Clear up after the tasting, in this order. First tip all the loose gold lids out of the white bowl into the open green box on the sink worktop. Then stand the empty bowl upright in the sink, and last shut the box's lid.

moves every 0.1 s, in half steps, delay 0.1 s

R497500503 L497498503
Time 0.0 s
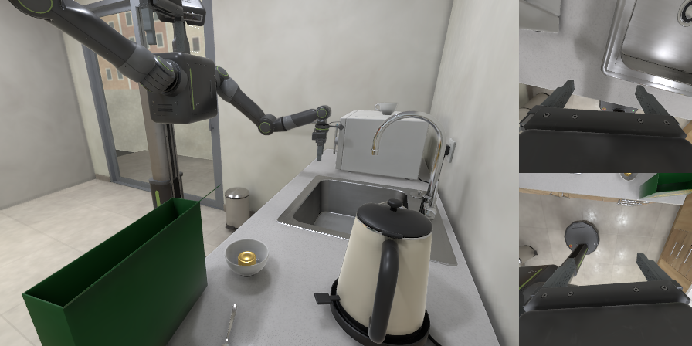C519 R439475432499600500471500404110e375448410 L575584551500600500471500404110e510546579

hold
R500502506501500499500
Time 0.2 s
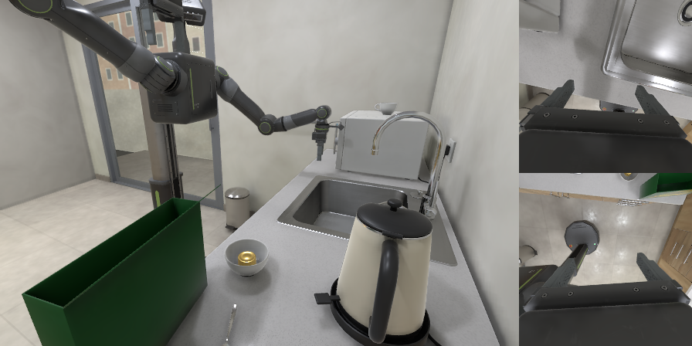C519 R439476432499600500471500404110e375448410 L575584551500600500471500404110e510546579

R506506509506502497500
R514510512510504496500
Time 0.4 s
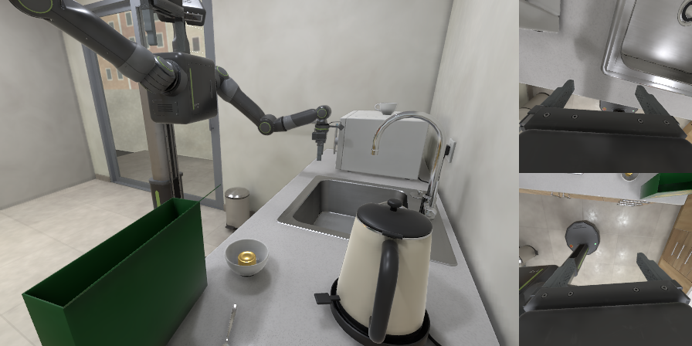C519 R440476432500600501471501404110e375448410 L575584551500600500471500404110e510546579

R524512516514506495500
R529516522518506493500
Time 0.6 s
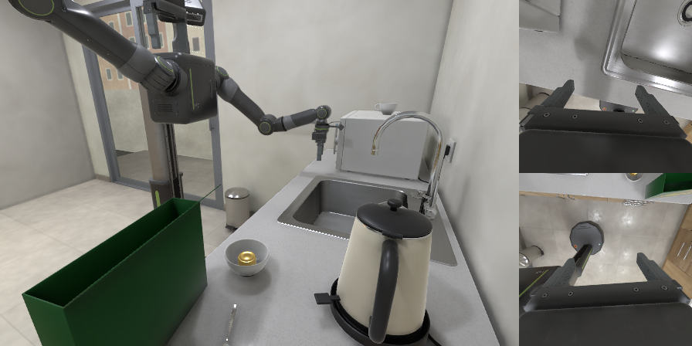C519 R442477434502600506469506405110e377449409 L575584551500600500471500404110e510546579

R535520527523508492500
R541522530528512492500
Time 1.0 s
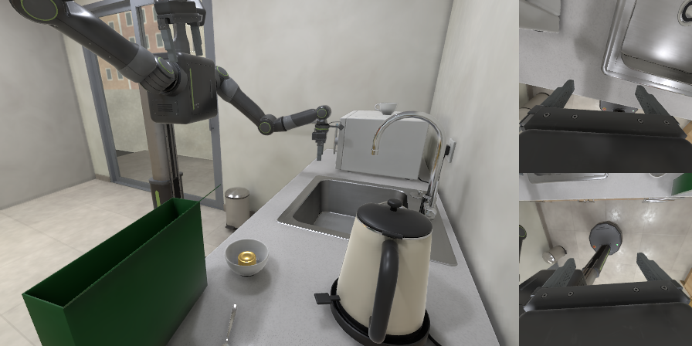C519 R453482440509595528462530412110e381452405 L575584551500600500471500404110e510546579

R555520539543522492500
R559516540550524494500
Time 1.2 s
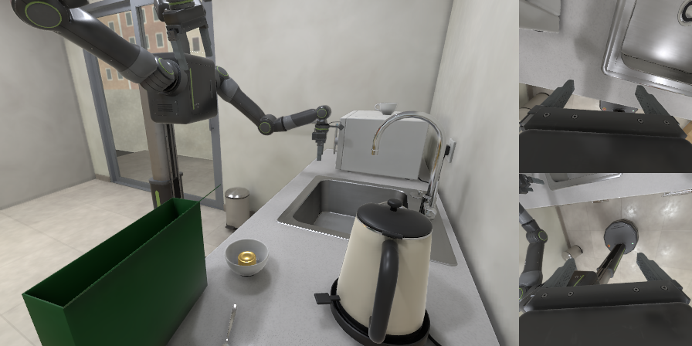C519 R459485445514589543456544422110e385458401 L575584551500600500471500404110e509546579

R562512540552530496500
R565510538557534498500
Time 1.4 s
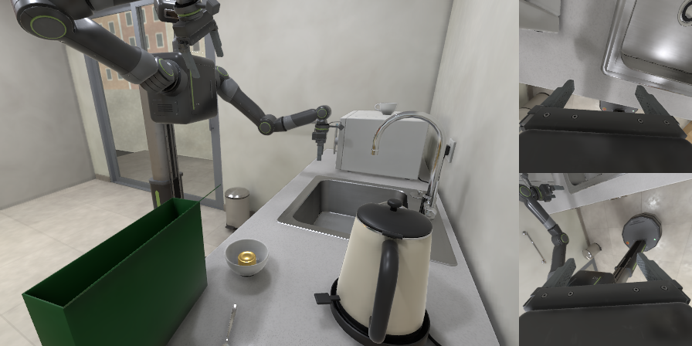C519 R467486449521579558448559438110e388464398 L575584551500600500471500404110e509546579

R569506531562538501500
R569502519566542505500
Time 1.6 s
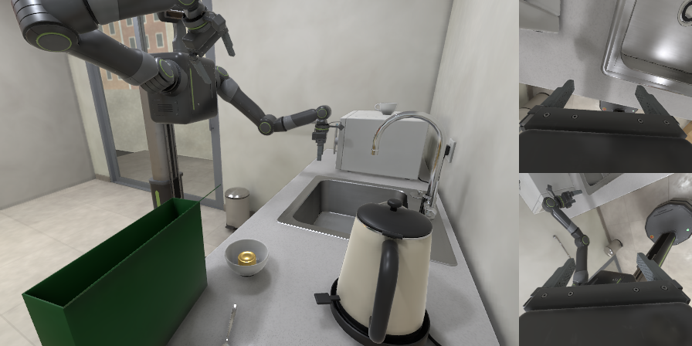C519 R475487452530564571441571462110e390471396 L575584551500600500471500404110e509546579

R571502507571546509500
R575504491575550514500
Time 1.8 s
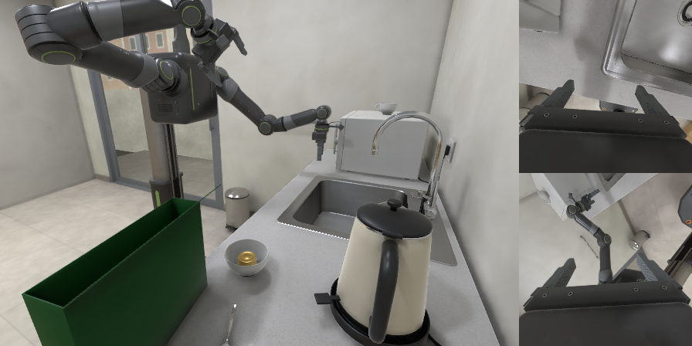C519 R484488453540544580433574492110e391479394 L575584551500600500471500404110e509546579

R574508473580554519500
R571516453585558524500
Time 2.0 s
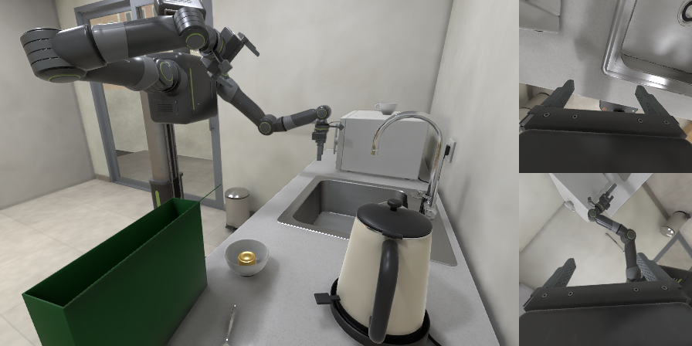C519 R493489450554523581430565528110e391489393 L575584551500600500471500404110e509546579

R567524434586560528500
R559530417589560531500
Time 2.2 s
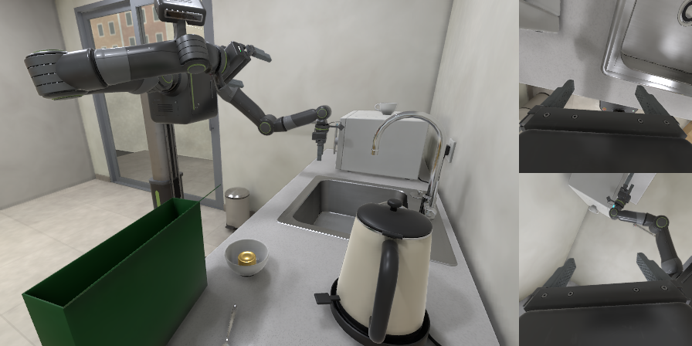C519 R501491443570505571434542562110e390498394 L575584551500600500471500404110e509546579

R551538403596560532500
R538548393600558534500
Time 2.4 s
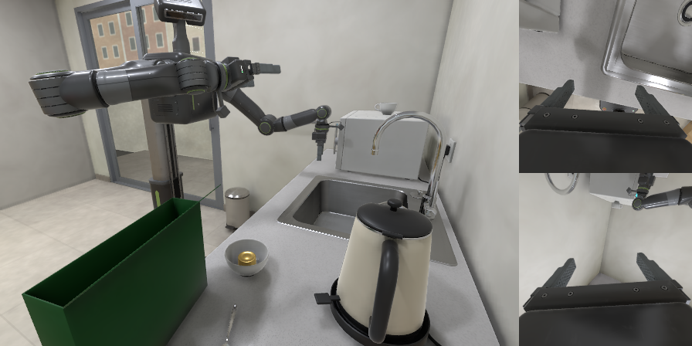C519 R506495435581495558443517581110e389503395 L575584551500600500471500404110e509546579

R526558386604556533500
R510570384607556530500
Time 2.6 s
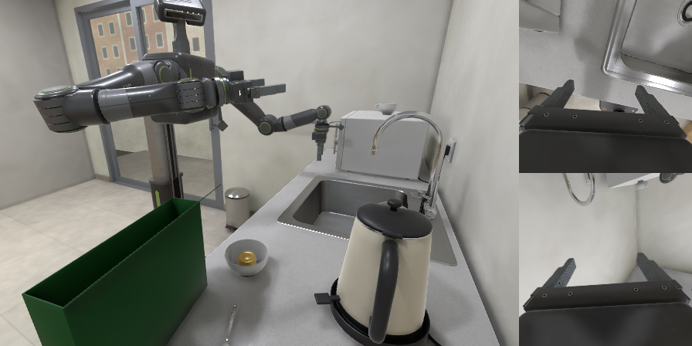C519 R511502420595488530468466589110e386515398 L575584551500600500471500404110e509546579

R494588385611558528500
R476608389611560526500
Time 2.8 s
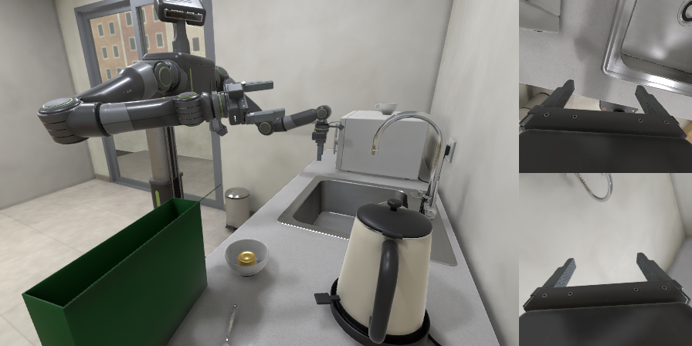C519 R512512407600493504492429570110e384521401 L575584551500600500471500404110e509546579

R458624399610562521500
R440638413609564520500
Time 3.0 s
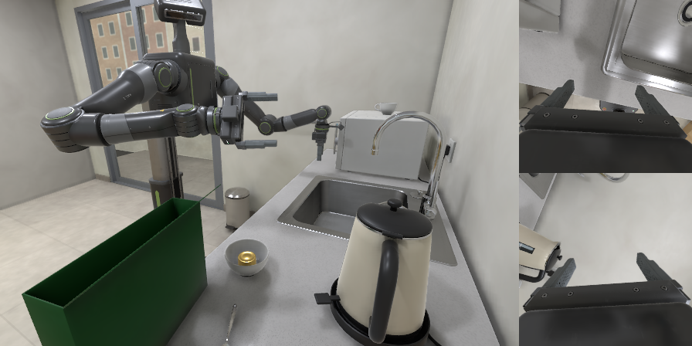C519 R510523398599501485508411544110e383524403 L575584551500600500471500404110e509546579

R430642428607568516500
R430632442602570507500
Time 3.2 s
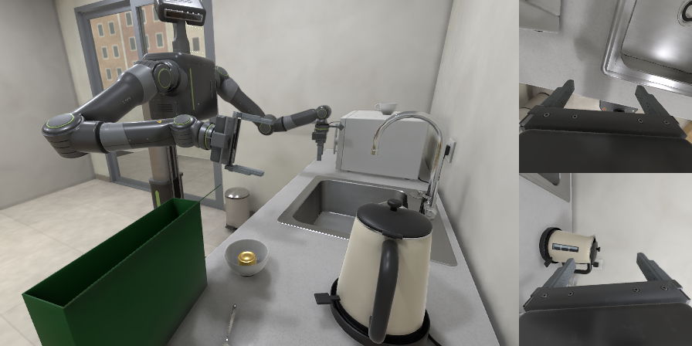C519 R501542386589524462521403489110e379531407 L575584551500600500471500404110e509546579

R440610458593568501500
R452584468584566494500
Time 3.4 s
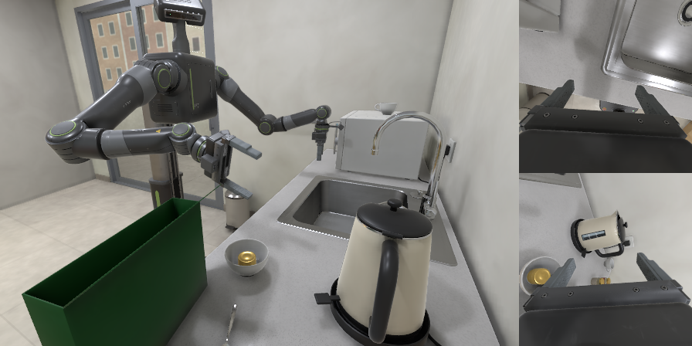C519 R495556381577541451514414450110e379535410 L575584551500600500471500404110e509546579

R465562475575564488500
R473548481568560487500
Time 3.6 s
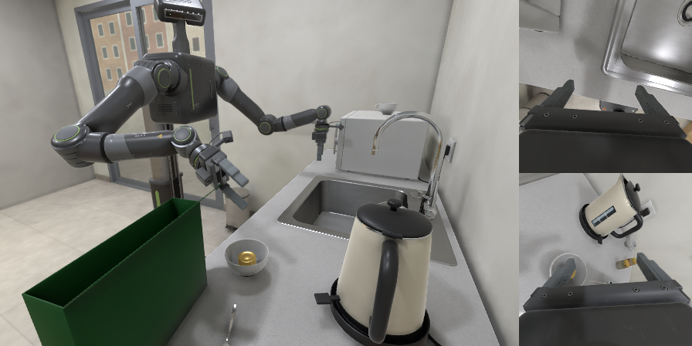C519 R491563378566553448495433426110e381537410 L575584551500600500471500404110e510546579

R479538490562558487500
R480532494557558487500
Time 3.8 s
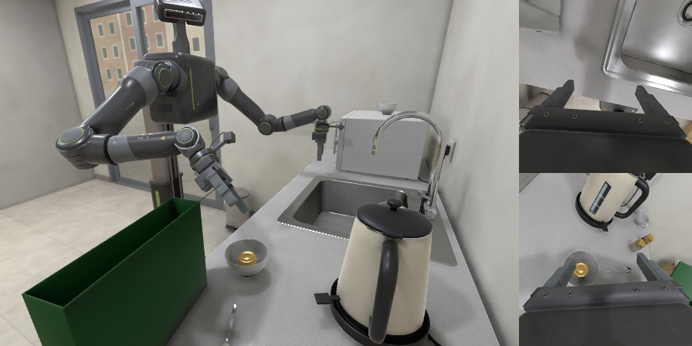C519 R489568376558563448475454415110e384538410 L575584551500600500471500404110e510546579

R483528500554558487500
R484526504550556488500
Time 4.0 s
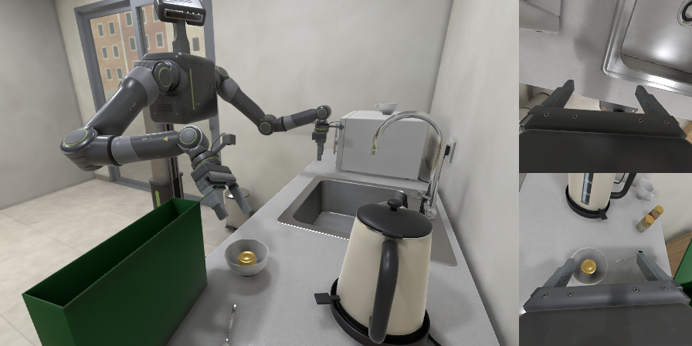C519 R487572376550572451454474415110e387539410 L575584551500600500471500404110e509546579

R484522510544554491500
R484520513541552493500
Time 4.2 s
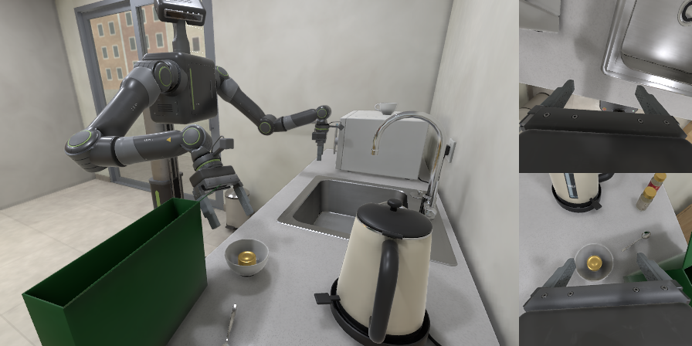C519 R486574376544577453440487421110e388539410 L575584551500600500471500404110e509546579

R486516514537548495500
R487514515533544496500
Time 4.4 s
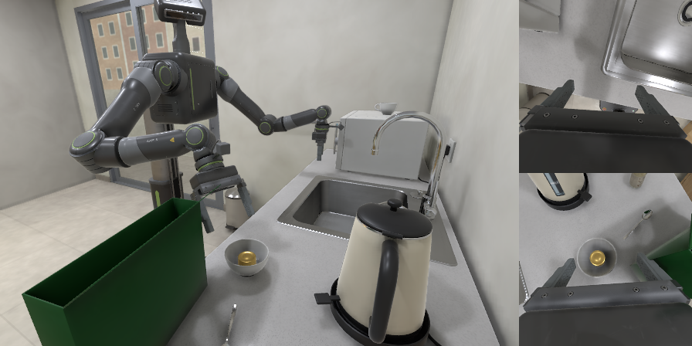C519 R484577378535584459423502437110e392540409 L575584551500600500471500404110e509546579

R488512517530542496500
R488508517527538499500
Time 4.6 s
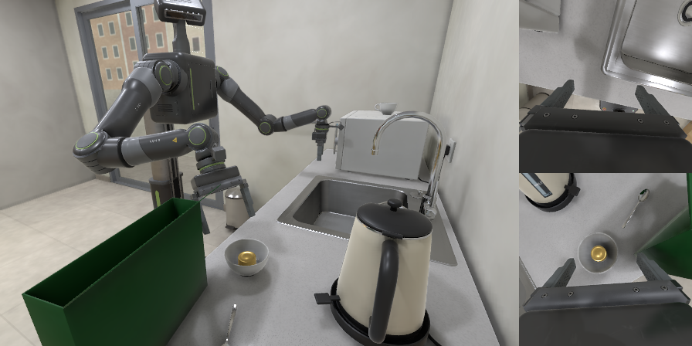C519 R483579379530588464413510451110e394541409 L575584551500600500471500404110e509546579

R491506517523534500500
R493504515520530500500
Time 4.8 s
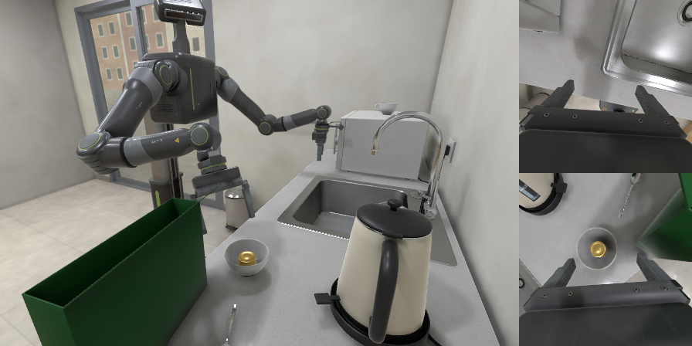C519 R482579381525591468408513464110e396541409 L575584551500600500471500404110e509546579

R493502515517524500500
R493500513513520502500
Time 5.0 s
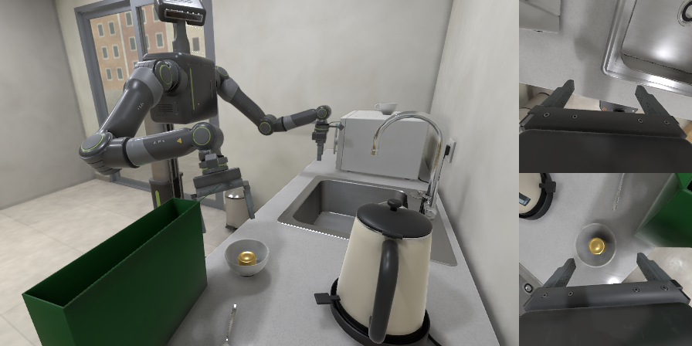C519 R481580382522594473405515475110e397541409 L575584551500600500471500404110e509546579

R494500511510518502500
R496500510508514500500
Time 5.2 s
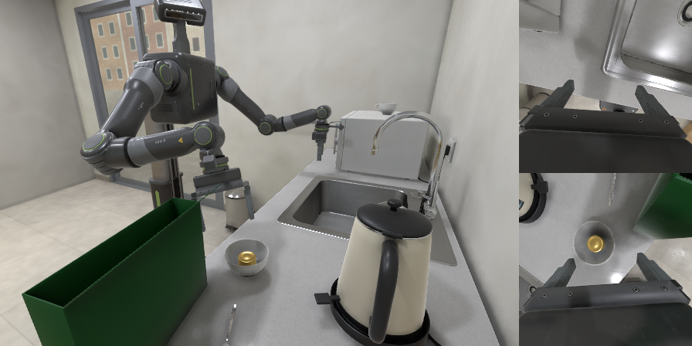C519 R481580383520595475403515482110e398541409 L575584551500600500471500404110e509546579

R496500507506508500500
hold
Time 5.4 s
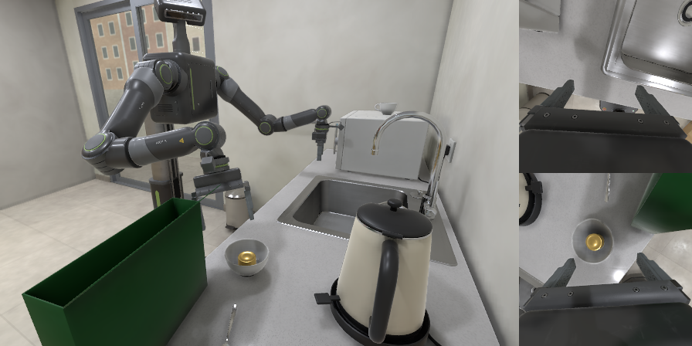C519 R481581384519595477402516486110e399541409 L575584551500600500471500404110e509546579

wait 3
R499496504
R497494506
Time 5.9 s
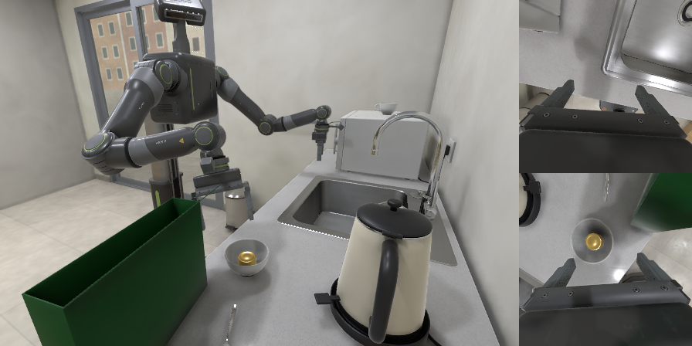C519 R480581384518596477402516486110e399541409 L575584551500600500471500404110e509546579

hold
hold
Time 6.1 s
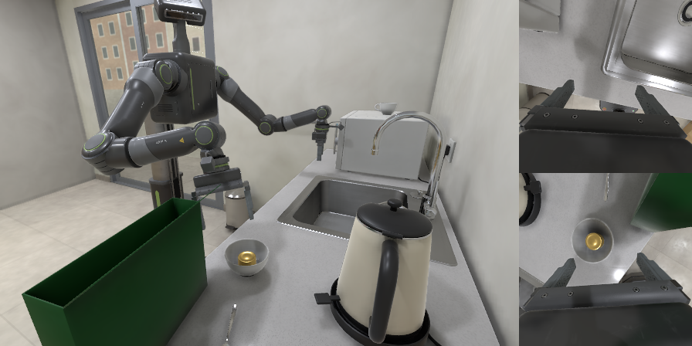C519 R480580384519595477402516486110e399541409 L575584551500600500471500404110e509546579

R497498503500502500494
R497502500
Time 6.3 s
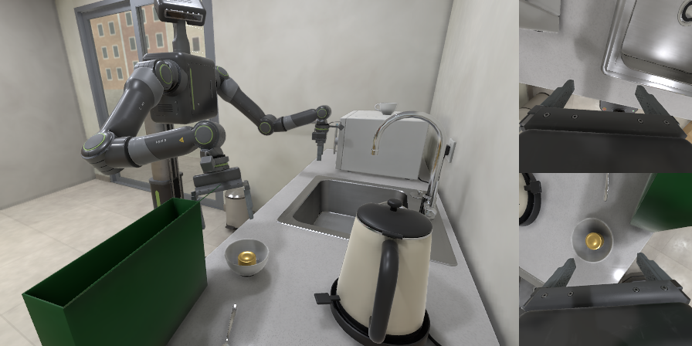C519 R480580384519595477402516486110e399541409 L575584551500600500471500404110e509546579

R499506496
R496512490
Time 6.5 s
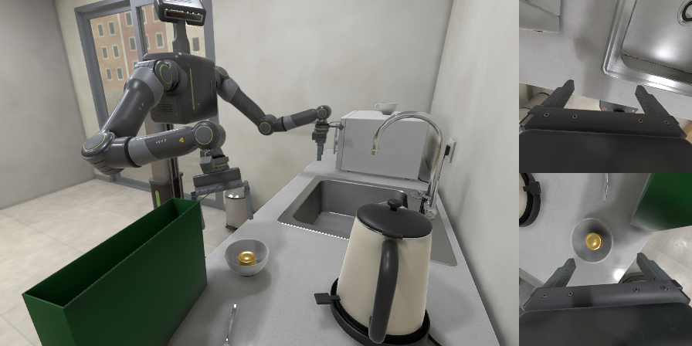C519 R480581384518596477402515487110e399541409 L575584551500600500471500404110e509546579

R496518484499498499494
R496526482
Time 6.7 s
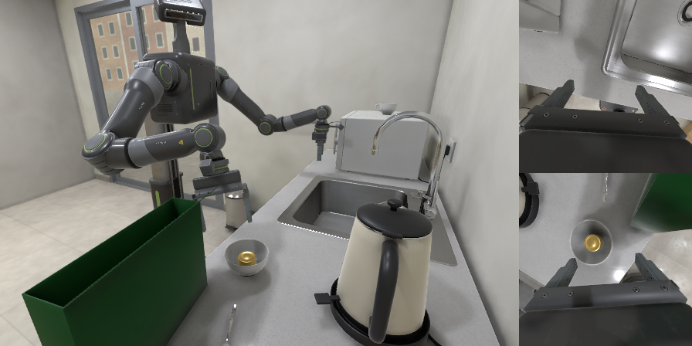C519 R480583382518595477402516487099e398541409 L575584551500600500471500404110e509546579

R496530479500500500494
R496532479
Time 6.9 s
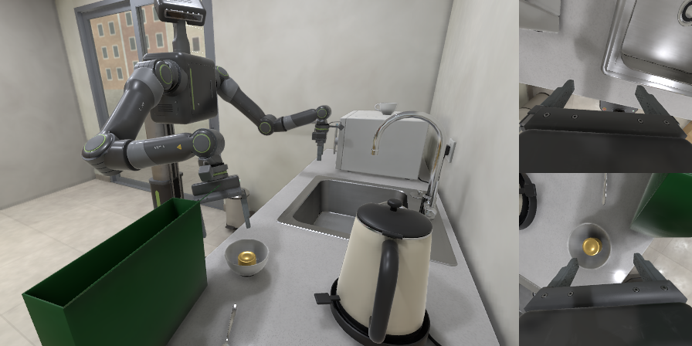C519 R480586380519595477402516486093e399543410 L575584551500600500471500404110e509546579

R496532482500500500494
R499534487
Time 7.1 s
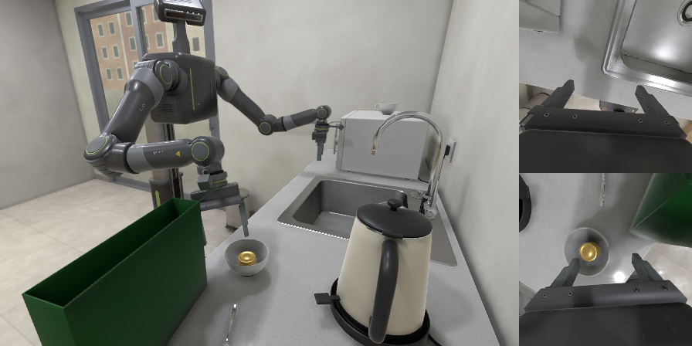C519 R480590377518596477402516486087e399544411 L575584551500600500471500404110e509546579

R500536492497500500494
R500534494
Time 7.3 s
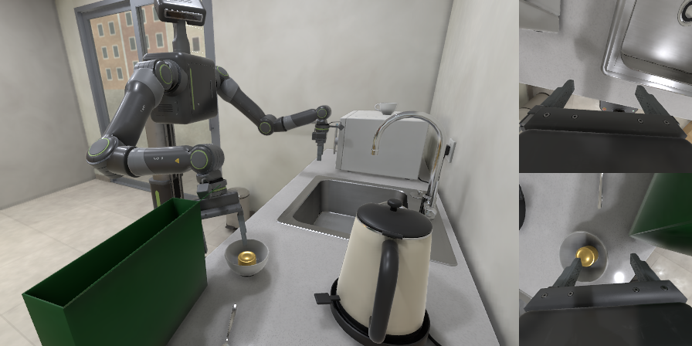C519 R480594375518596477402516486081e400546412 L575584551500600500471500404110e509546579

R501530499500500500494
R500520500
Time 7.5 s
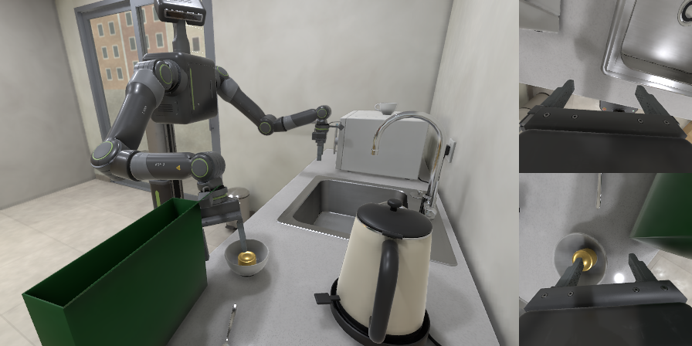C519 R480598375518595476402515486081e401547413 L575584551500600500471500404110e509546579

R500510500500500500494
R499506501
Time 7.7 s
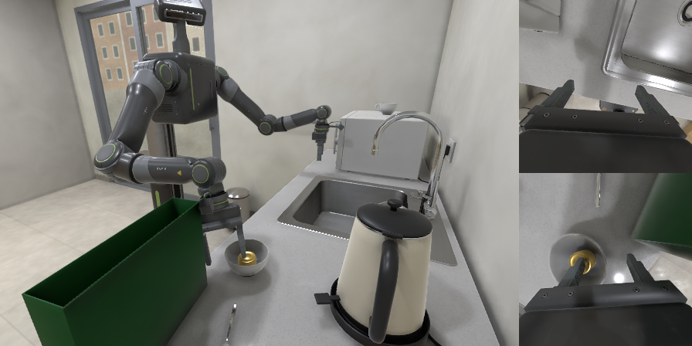C519 R481600374519595477402516486069e402548414 L575584551500600500471500404110e509546579

R496506501500502500494
L500500500
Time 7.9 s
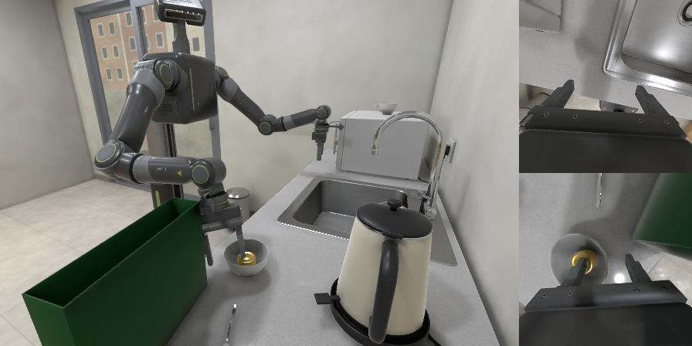C519 R481600375519595476402516486063e402548414 L575584551500600500471500404110e509546579

R494506500500500503494
hold
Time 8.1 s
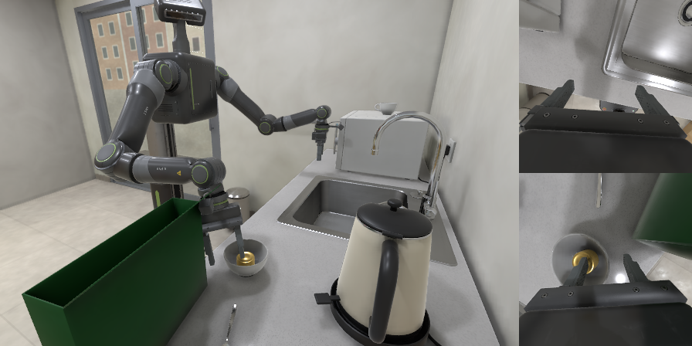C519 R481600375520595476402517486057e402548414 L575584551500600500471500404110e510546579

R493506501500500503494
hold
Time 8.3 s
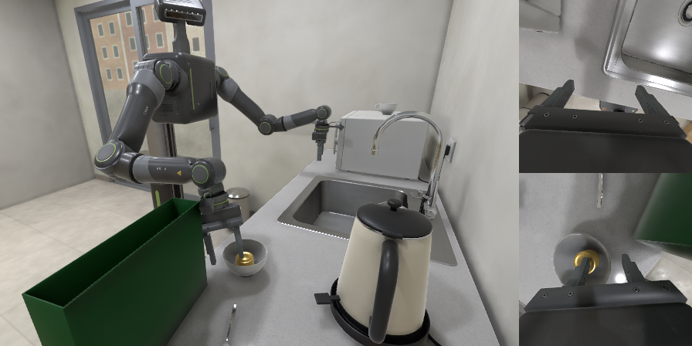C519 R481600374520595476402517486051e401548414 L575584551500600500471500404110e510546579

R493508501500502503494
hold
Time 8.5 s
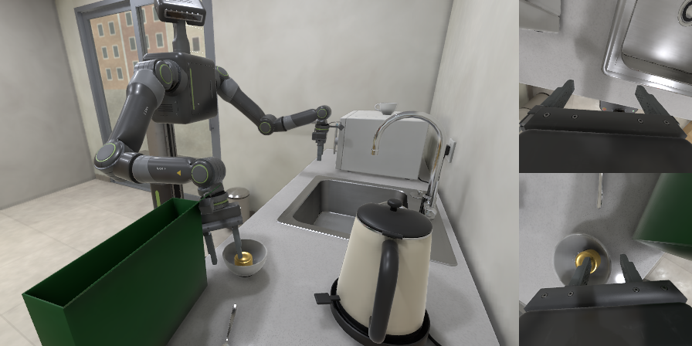C519 R481600374520595476403517486046e401548414 L575584551500600500471500404110e510546579

R493508501501500504494
hold
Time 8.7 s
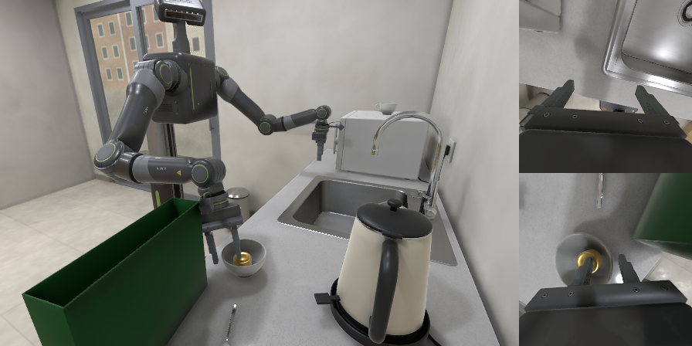C519 R481600374520595476402517486045e401548414 L575584551500600500471500404110e510546579

R493510501500500503494
hold
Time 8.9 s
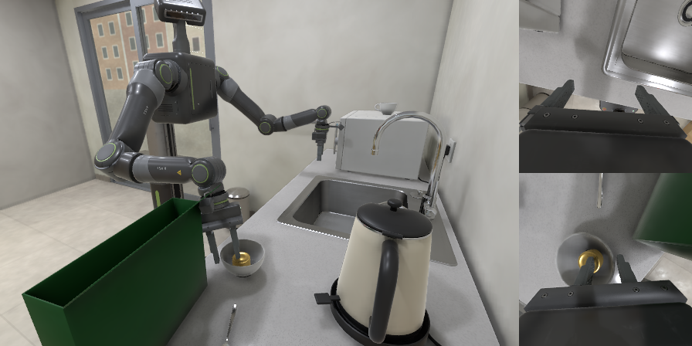C519 R481599374520595476402517486035e401548414 L575584551500600500471500404110e510546579

R493510501501502504494
hold
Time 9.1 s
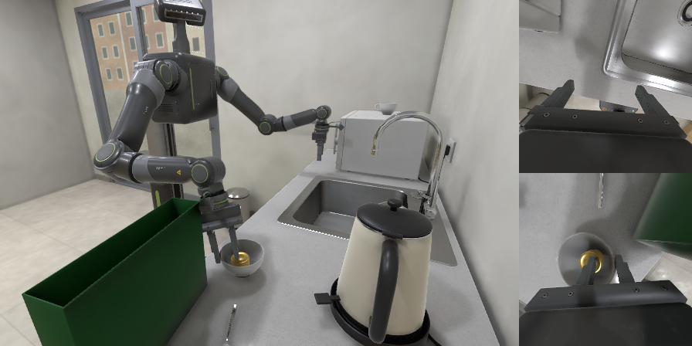C519 R481600375520595476402517486029e401548414 L575584551500600500471500404110e510546579

R499502501499500501494
R497496503
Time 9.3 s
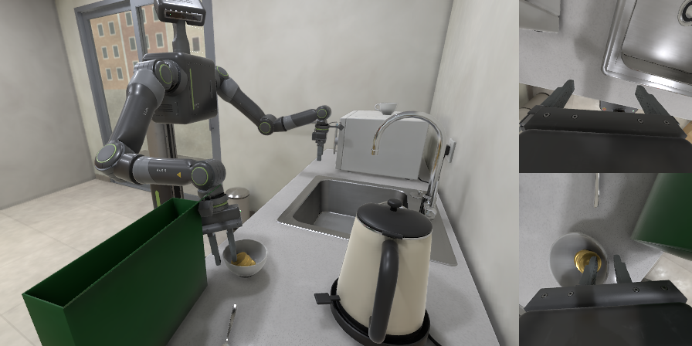C519 R480601374519595477402516487028e402549415 L575584551500600500471500404110e510546579

R496496504500500500494
hold
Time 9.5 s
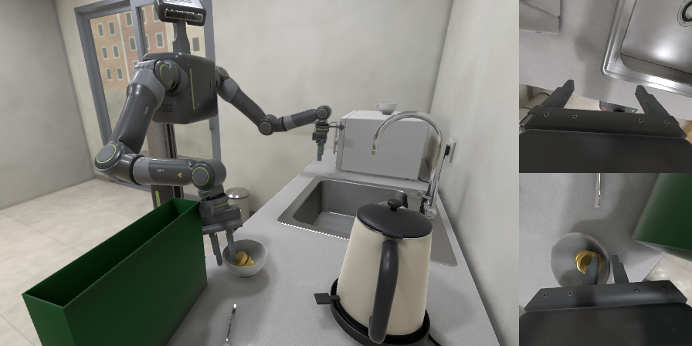C519 R480601374519595476402516487017e401549415 L576584551500600500471500404110e510546579

R499498501500500500494
hold
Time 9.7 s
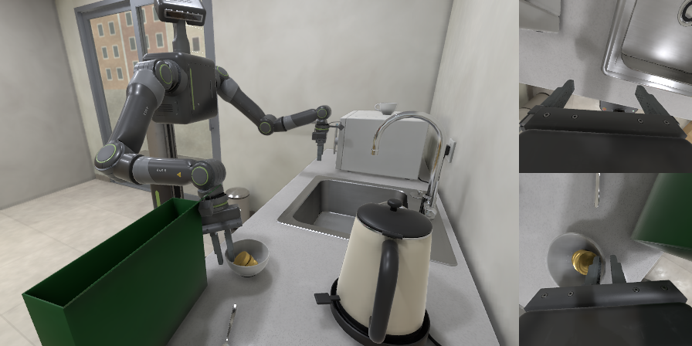C519 R480601374519595477402516487016e401549415 L575584551500600500471500404110e509546579

R500498503500500500497
hold
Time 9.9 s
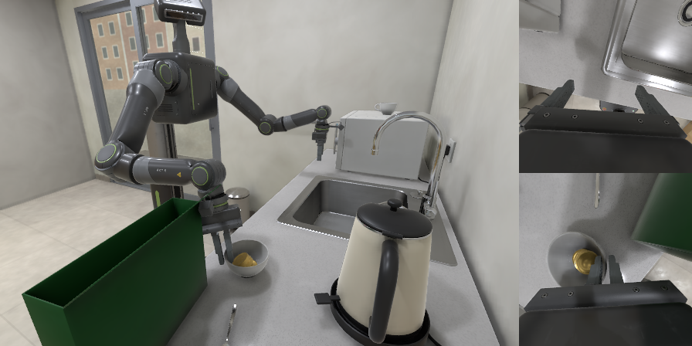C519 R480601374519595477402516487011e402549415 L575584551500600500471500404110e509546579

R497498503500500500497
R497498503500500500497
R497498503500500500497
R497498503500500500497
R499498501500500500497
R500496503500500500497
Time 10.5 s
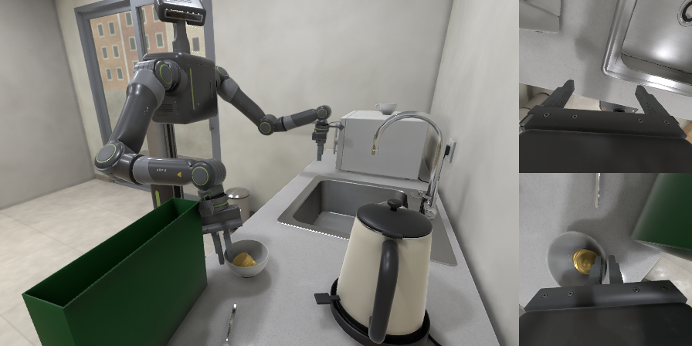C519 R480601374519595477402516486011e402549415 L575584551500600500471500404110e509546579

R501490507500496500497
R504478510499490501497
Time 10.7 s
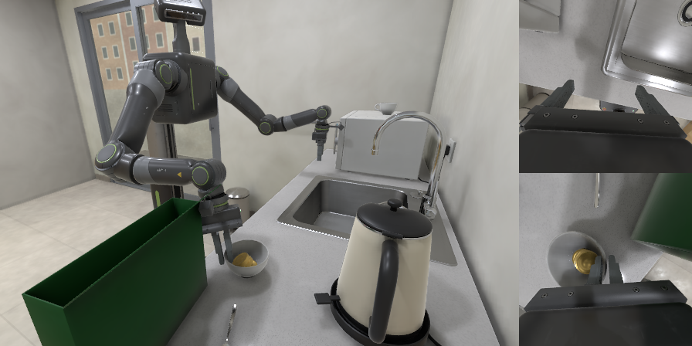C519 R480601375518596477402515485011e402549414 L575584551500600500471500404110e509546579

R508460514497482503497
R512444519499476501497
